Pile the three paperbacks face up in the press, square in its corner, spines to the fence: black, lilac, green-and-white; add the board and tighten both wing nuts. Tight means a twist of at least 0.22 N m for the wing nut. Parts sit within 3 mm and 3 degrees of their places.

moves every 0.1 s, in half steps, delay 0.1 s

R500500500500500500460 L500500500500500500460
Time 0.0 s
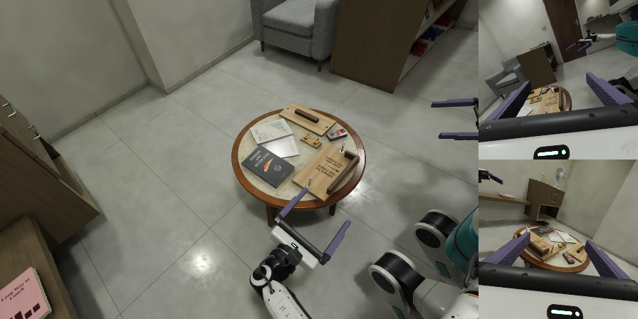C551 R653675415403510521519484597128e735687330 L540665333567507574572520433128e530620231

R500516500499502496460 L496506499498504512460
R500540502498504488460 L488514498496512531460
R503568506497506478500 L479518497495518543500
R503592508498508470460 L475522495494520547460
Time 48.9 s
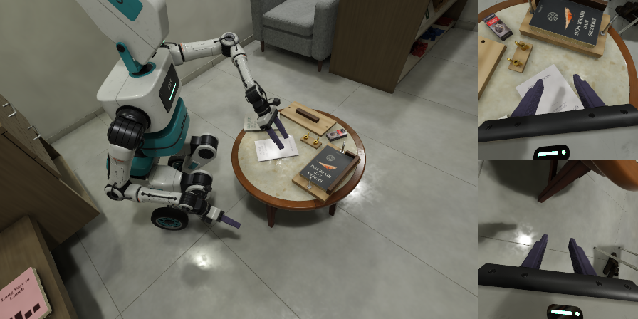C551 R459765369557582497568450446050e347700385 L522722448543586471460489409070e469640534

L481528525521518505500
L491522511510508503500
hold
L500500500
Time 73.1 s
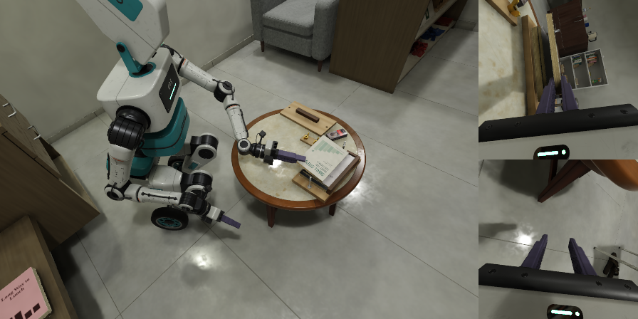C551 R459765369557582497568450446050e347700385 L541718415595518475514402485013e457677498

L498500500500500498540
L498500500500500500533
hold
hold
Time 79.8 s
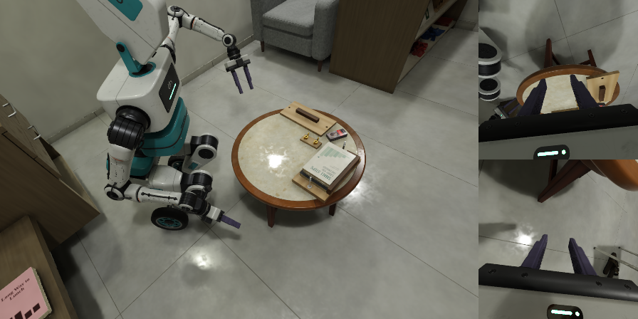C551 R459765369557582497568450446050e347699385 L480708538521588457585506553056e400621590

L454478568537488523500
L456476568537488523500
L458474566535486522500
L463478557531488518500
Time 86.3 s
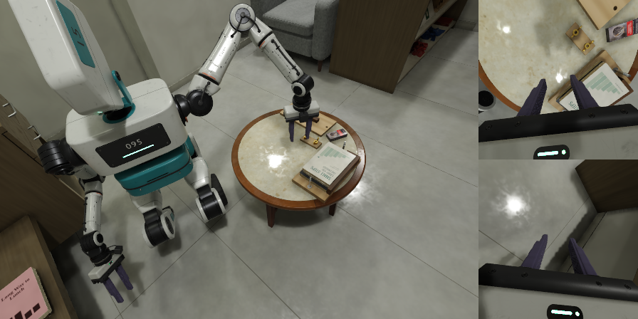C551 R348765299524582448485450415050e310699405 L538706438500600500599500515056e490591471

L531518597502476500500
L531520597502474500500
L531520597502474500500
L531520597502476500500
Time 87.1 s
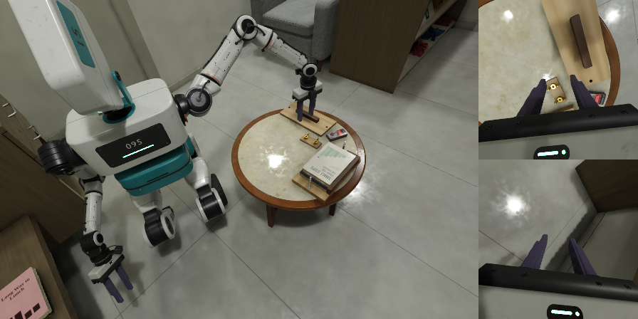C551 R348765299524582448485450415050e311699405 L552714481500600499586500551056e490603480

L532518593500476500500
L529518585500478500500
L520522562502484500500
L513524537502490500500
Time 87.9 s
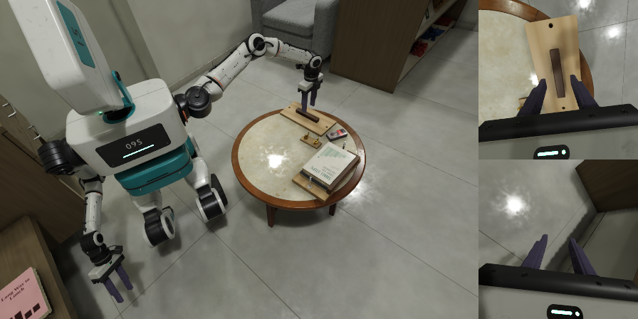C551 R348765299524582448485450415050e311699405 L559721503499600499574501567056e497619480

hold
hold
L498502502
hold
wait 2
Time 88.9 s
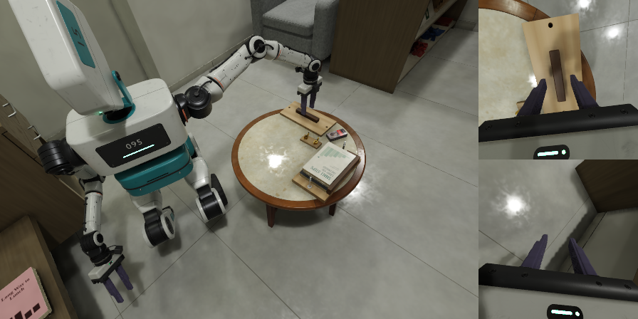C551 R348765299524582448485450415050e311699405 L559727503500600499574501567056e497622481

L500540500
L500534500e498528502
L500520500e495520505
Le498508502
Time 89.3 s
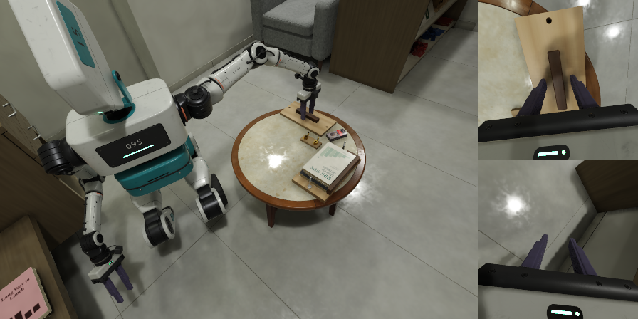C551 R348765299524582448485450415050e311699405 L559735503500600499574500567056e498629481

hold
L500500500502500500460
L500500500500500500460
L500500500500500500460
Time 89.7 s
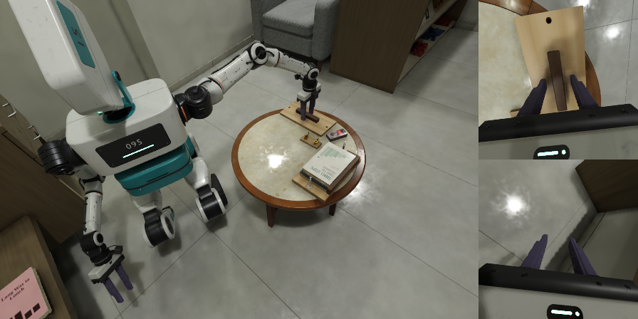C551 R348765299524582448485450415050e311699405 L559735503500600500574500567056e498629481

L500500500500500500460
L500500500500500500472
hold
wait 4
L500476500
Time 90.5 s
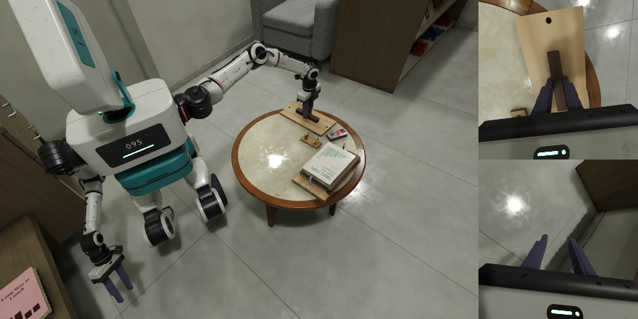C551 R348765299524582448485450415050e311699405 L559735503500600500574500567024e498630481

L499452496500502502500
L495434478497508504500
L492428453493518505500
L488442425491528507500
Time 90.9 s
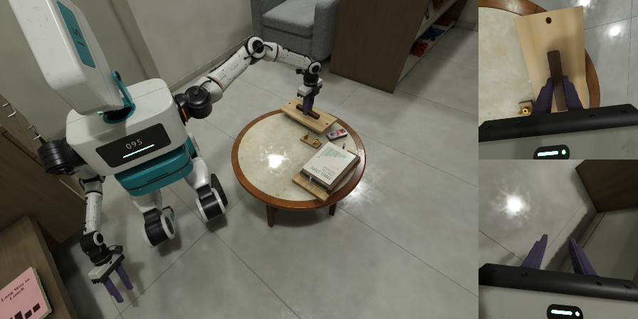C551 R348765299524582448485450415050e311699405 L558725499498600498577503564024e496624482

L486462405487534512500
L487474397486538514500
L487474397485540512500
L487476397487542510500
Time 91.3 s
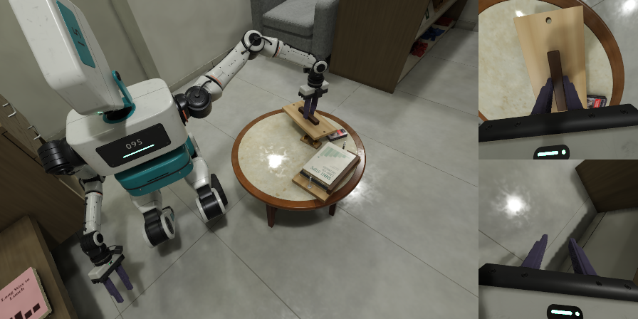C551 R348765299524582448485450415050e311699405 L555717479488599492590514540024e495618481

L491476396489544507500
L495476398489546505500
L497476398490546503500
L503476401492548499500
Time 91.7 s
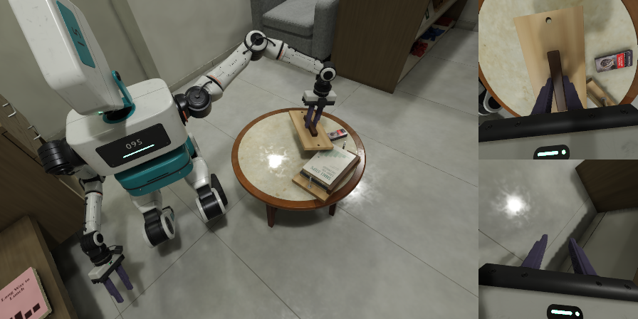C551 R348765299524582448485450415050e311699405 L553712457480597490598521506024e498617478

L507474400491550495500
L514474401493550493500
L518474403497552490500
L526480408498554484500
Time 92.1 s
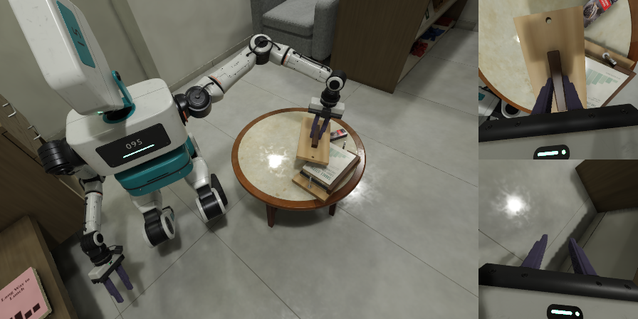C551 R348765299524582448485450415050e311699405 L555707435480598494593517468024e503619473

L533486411499552478500
L536492419501548476500
L535500431501542478500
L523514457500526486500
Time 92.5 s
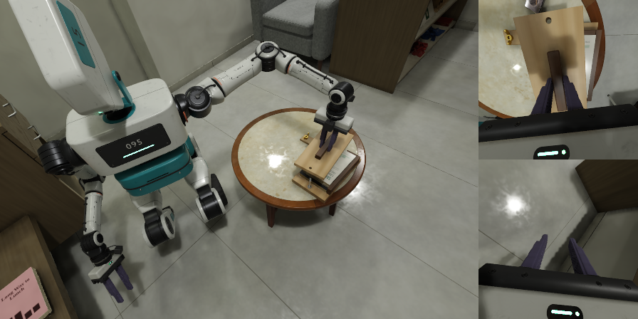C551 R348765299524582448485450415050e311699405 L563705417495600500576504435024e509623466

L510526481499512494500
L503520496
hold
hold
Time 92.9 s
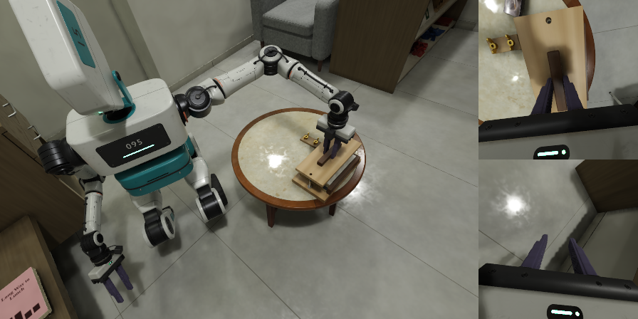C551 R348765299524582448485450415050e311699405 L565709413499600500570500428024e512626463

hold
L500502500500498498500
L500508502499498496500
L500510502
L500512500
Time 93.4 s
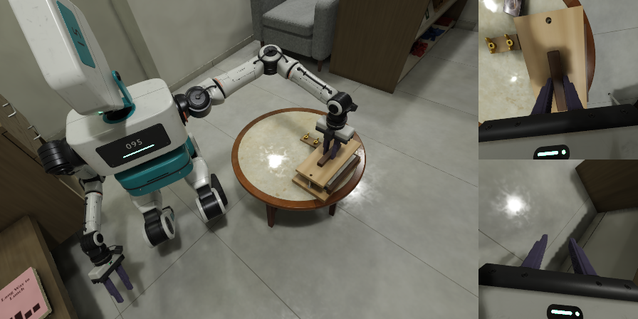C551 R348765299524582448485450415050e311699405 L565711413501600500570499429024e512625464

L500516500
L500520500
L500524500
L500524500
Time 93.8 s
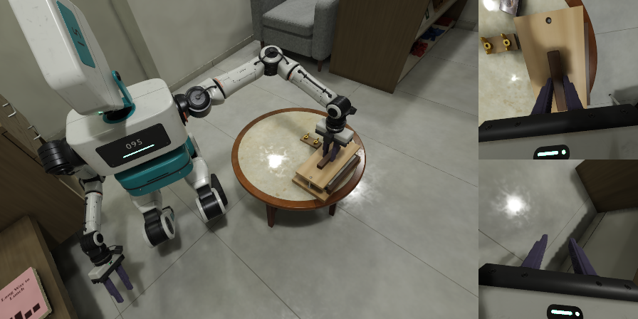C551 R348765299524582448485450415050e311699405 L565715413501600500570499429024e512626463

L500514500
hold
hold
L500500500500500498520
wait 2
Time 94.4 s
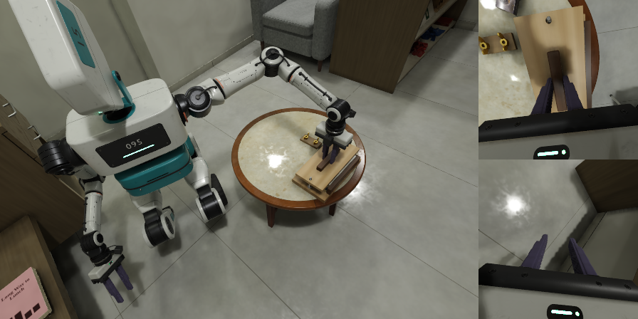C551 R348765299524582448485450415050e311699405 L565718413501600499570499429024e513627462

hold
L500500500
hold
L500490500
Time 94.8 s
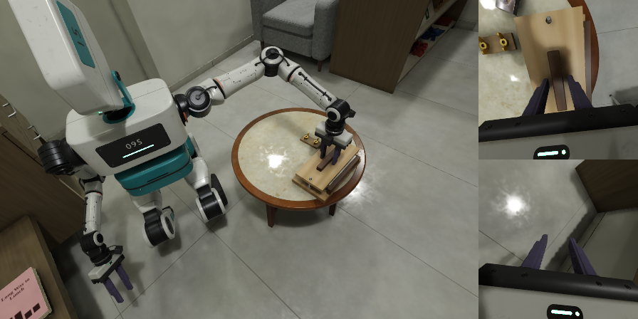C551 R348765299524582448485450415050e311699405 L565718413501600499570499429044e513626462

L500468500
L499450510500500500488
L500440530
L501450554
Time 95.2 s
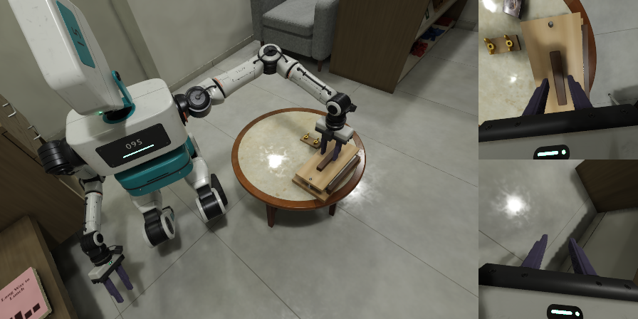C551 R348765299524582448485450415050e311699405 L565711415501600500570499429042e511625464

L500468579
L498494593500500502500
L496516595
L493538588
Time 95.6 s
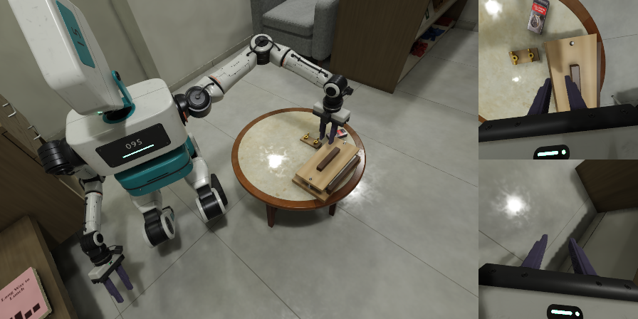C551 R348765299524582448485450415050e311699405 L565706432501600500570499429032e505619472

L488554578
L487564570
L489564568502500502500
L491556554
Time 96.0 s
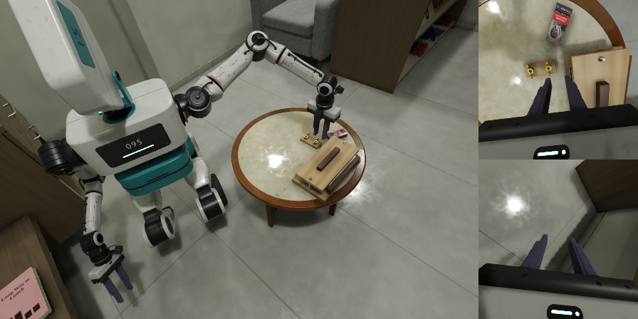C551 R348765299524582448485450415050e311699405 L562718449500600500570499429032e500617476

L494548529500500500500
L498532512
L499514504
hold
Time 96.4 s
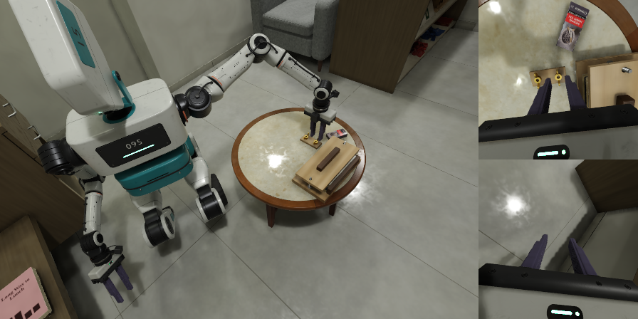C551 R348765299524582448485450415050e311699405 L561727455500600500570500429032e501619476

hold
hold
L502512498
L502524498
L502530500
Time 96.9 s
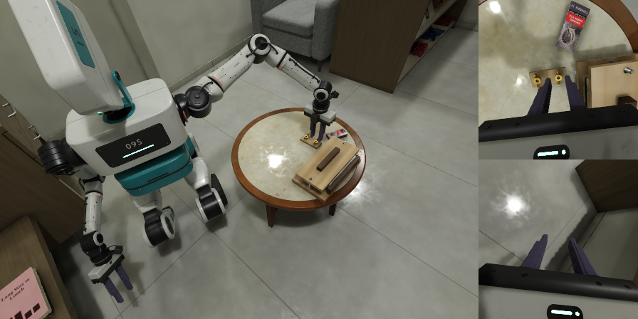C551 R348765299524582448485450415050e311699405 L561728455500600500570500429032e501620476

L500530500
L500530498
L500524500
L500514500
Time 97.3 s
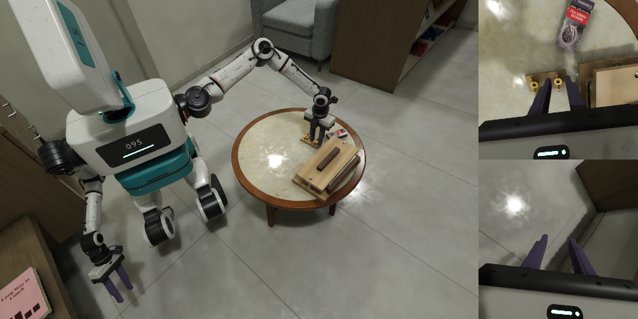C551 R348765299524582448485450415050e311699405 L561735455500600500570500429032e504622474

hold
hold
L500498500500502500468
hold
hold
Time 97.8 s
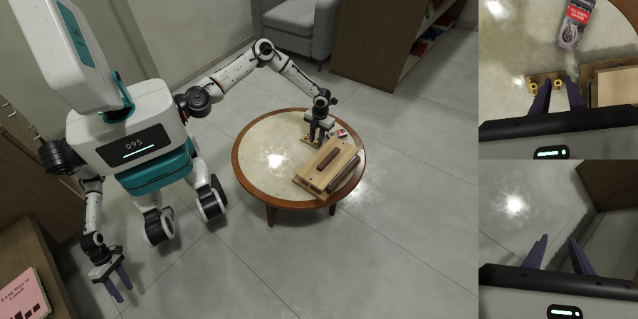C551 R348765299524582448485450415050e311699405 L561736454500600500570500429032e504623473

hold
hold
hold
hold
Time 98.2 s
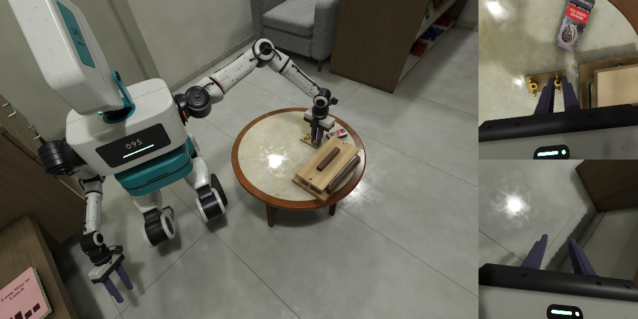C551 R348765299524582448485450415050e311699405 L561736454500600500570500428017e504623473

hold
L502476500
L504454498500496500500
L507456495500480500500
L511470493500462500500
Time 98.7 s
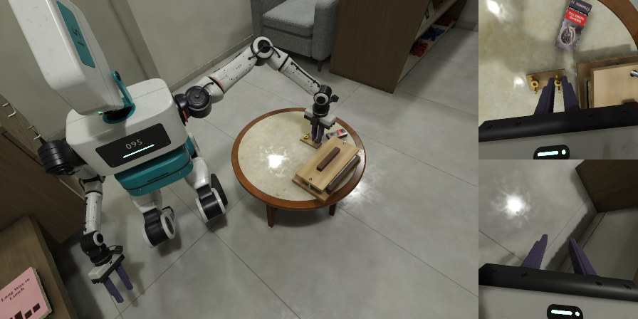C551 R348765299524582448485450415050e311699405 L562731454500600500571500429017e503621475

L511476493500442500500
L511476493500424500500
L511478493500416500500
L513478490500414500500
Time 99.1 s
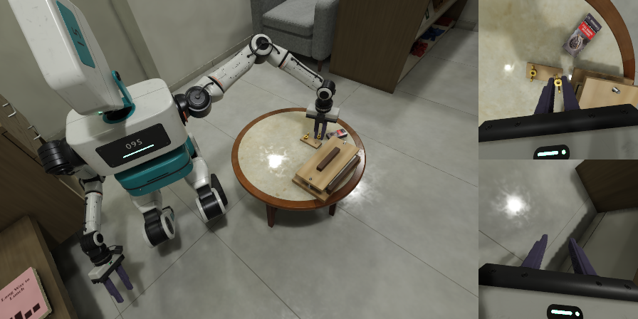C551 R348765299524582448485450415050e311699405 L564725453500600500593500464017e503619474

L511478491500414500500
L511478491500414500500
L513478492500414500500e503500496
L513478490500414500500
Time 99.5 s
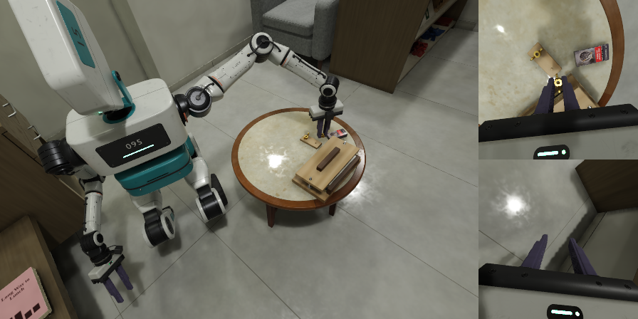C551 R348765299524582448485450415050e311699405 L567720451500600500596500527017e504617472

L513478490500414500500
L513478490500414500500
L515480490500414500500
L513478490500414500500
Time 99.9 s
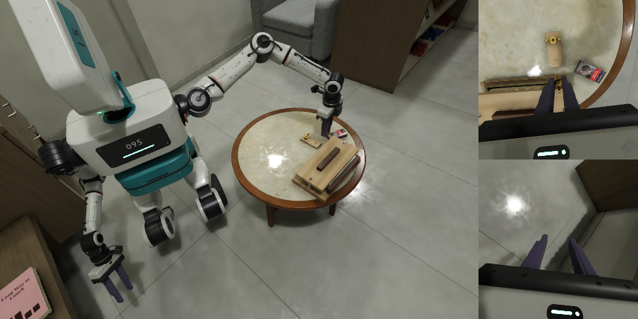C551 R348765299524582448485450415050e311700405 L569715449500600500560500580017e505616471

L513478490498414500500
L515480490498414500500
L517488488500414500500
L518496486500414500500
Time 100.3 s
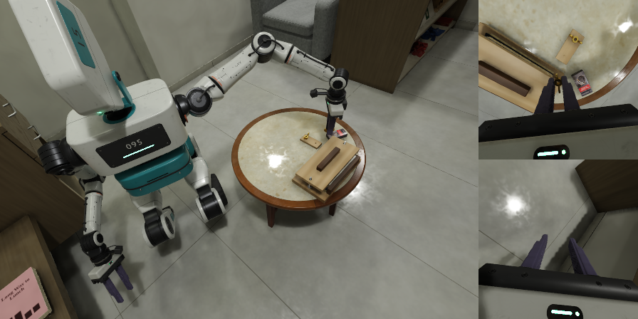C551 R348765299524582448485450415050e311700405 L572710447500600500500500600017e506616469

L520500485500414500500
L520500485500414500500
L520498485500414498500
L520498485500414498500
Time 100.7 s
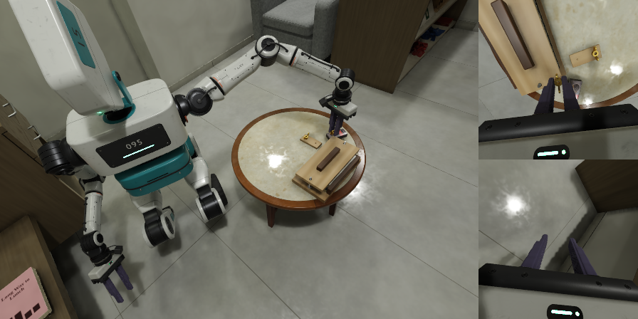C551 R348765299524582448485450415050e311700405 L577710444499600500439500580017e509618465

L521498487500414500500
L521500487500414500500
L517502490500414500500
L509504493500414500500
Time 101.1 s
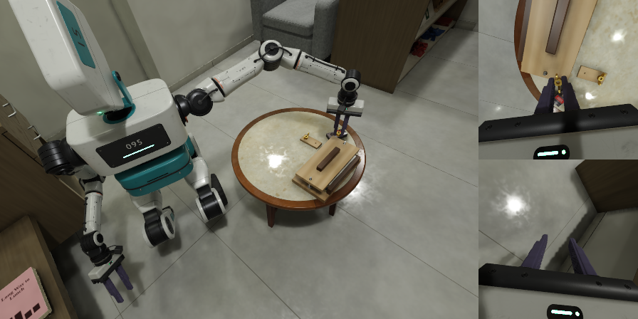C551 R348765299524582448485450415050e311700405 L581710440500600500404500527017e512621461

L507506495500414498500
L507506495500416498500
L507506495500432500500
L507506495500452500500
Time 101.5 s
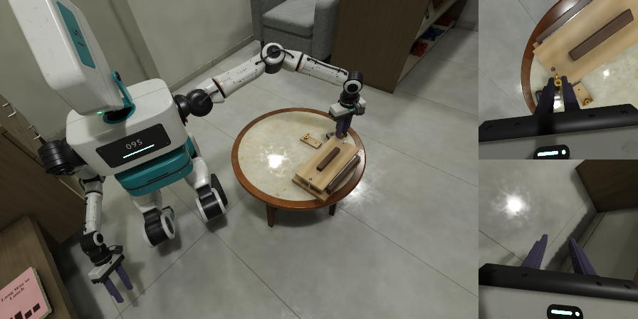C551 R348765299524582448485450415050e311700405 L583711439500600500407500464017e513622459

L507506495500474500500
L505506495
L504504498500498500500
hold
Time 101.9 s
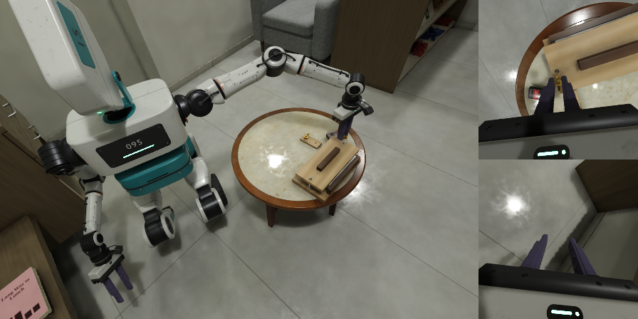C551 R348765299524582448485450415050e311700405 L584712438500600500418500443017e515625458

hold
L505502493500482500500
L510506487500462500500
L510510483502456502500
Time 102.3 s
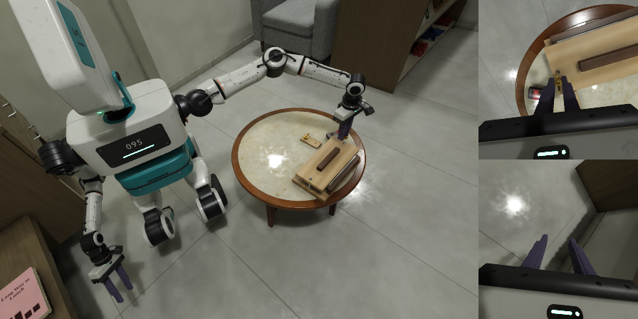C551 R348765299524582448485450415050e311700405 L585712438500600500421500439017e515625457

L510508485502460500500
L507510491500476500500
L504512498
L502516500
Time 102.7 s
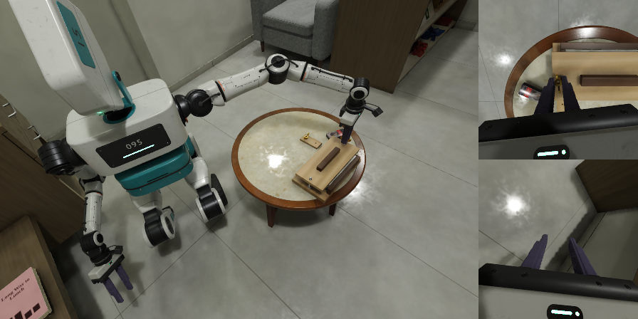C551 R348765299524582448485450415050e311700405 L587714434499600500441500420017e517631454

L500516500
L500510500
hold
hold
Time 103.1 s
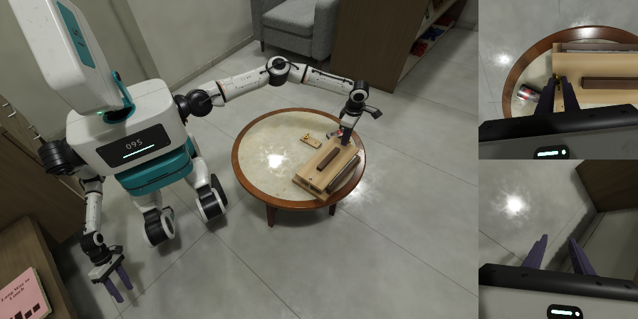C551 R348765299524582448485450415050e311700405 L587717435499600500441500419017e517632454

L500504500500546500500
L500506500500592500500
L500506500500610500500
L500506500500614500500
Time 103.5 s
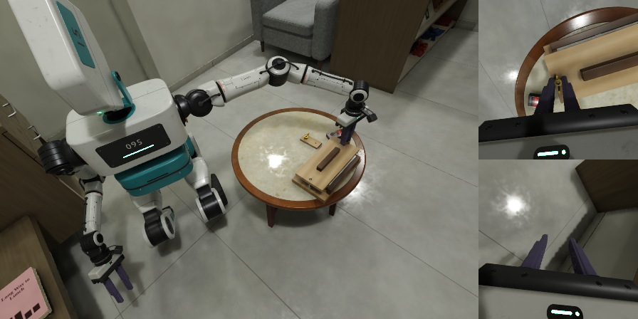C551 R348765299524582448485450415050e311700405 L587717435500600500413500452017e517632454

L500506500500614500500
L500506500500614500500
L500506500500612500500
L500506500500612500500
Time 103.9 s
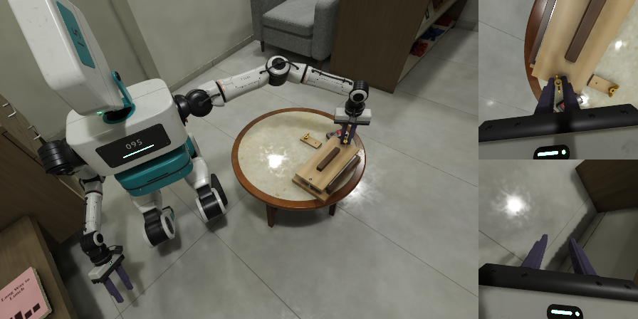C551 R348765299524582448485450415050e311700405 L587717435500600500406500533017e517632454

L500506500500614502500
L500506500500614502500
L500506500500614500500
L498506500500606500500
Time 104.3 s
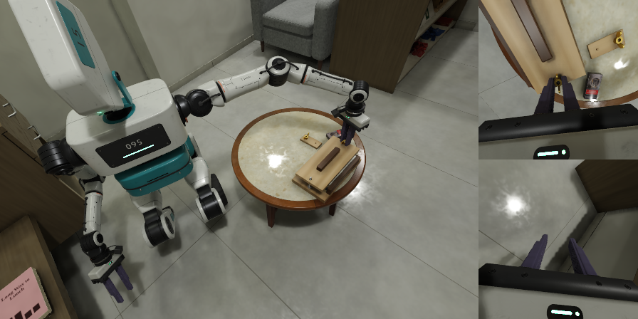C551 R348765299524582448485450415050e311700405 L587717435500600500461500592017e517632454

L498506500500566502500
L498506500500524502500
hold
L500506500500502500500
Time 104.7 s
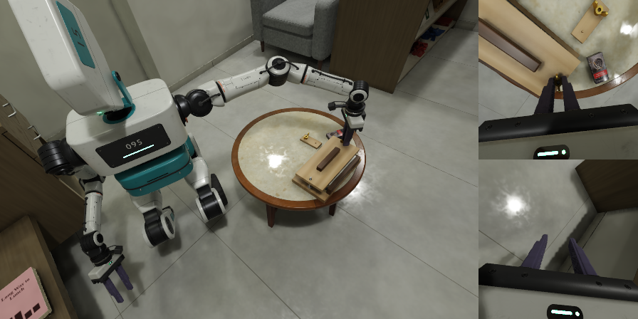C551 R348765299524582448485450415050e311700405 L587717434500600500500500600017e517632454

hold
hold
L498506500500500500527
hold
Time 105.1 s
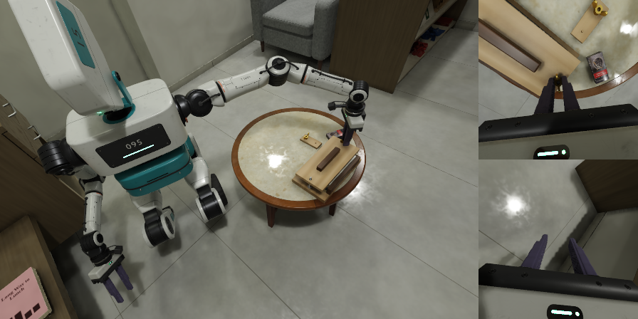C551 R348765299524582448485450415050e311700405 L587717434500600500500500600017e517632454

hold
hold
hold
hold
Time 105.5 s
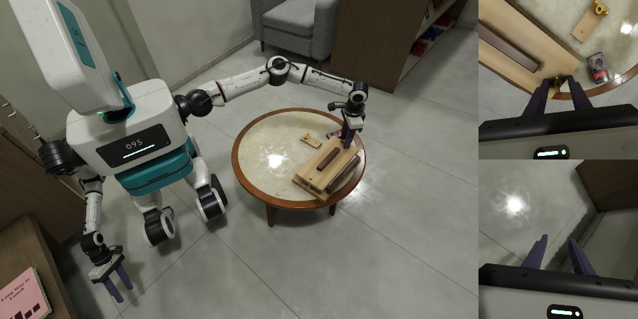C551 R348765299524582448485450415050e311700405 L587718435500600500500500600044e517632454

L502496500
L500486500
L496476502
L485480506
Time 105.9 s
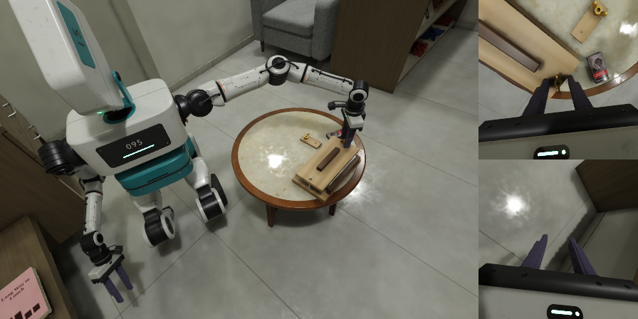C551 R348765299524582448485450415050e311700405 L587716435500600500501500600044e517631454

L471492510
L466500518
L474500530
L487500542
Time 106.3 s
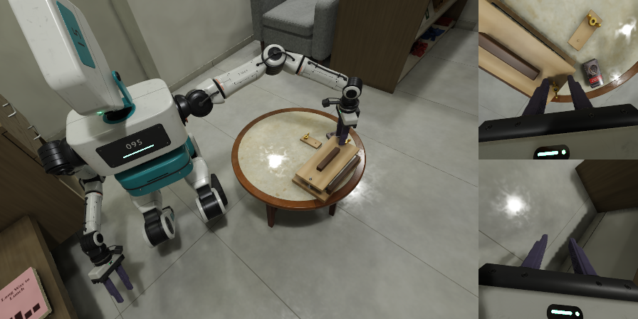C551 R348765299524582448485450415050e311700405 L581714438500600500500500600044e514623458

L502500548
L528500543
L550500526
L557500505
